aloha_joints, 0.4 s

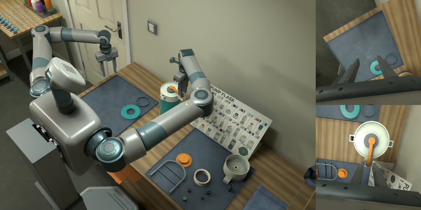R joints 98 18 -96 74 98 -88 -34, 706 -79 285, 0 0 -100, 100 -1 0, 30. L joints 103 64 -104 112 94 -86 120, 540 387 257, 0 0 -100, 95 -31 0, 64. Torso joints 784. Base. Camera -221 -744 1393, 50 46 -73, 69 -72 1
[1.794, 1.117, -1.808, 1.959, 1.644, -1.498, 2.088, 0.50, 1.707, 0.316, -1.681, 1.300, 1.712, -1.537, -0.588, 0.23, 0.784, 0.000, 0.000, 0.000]

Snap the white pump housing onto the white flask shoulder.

[1.794, 1.115, -1.808, 1.960, 1.644, -1.499, 2.090, 0.50, 1.747, 0.445, -1.687, 1.383, 1.732, -1.559, -0.426, 0.23, 0.784, 0.000, 0.000, 0.000]
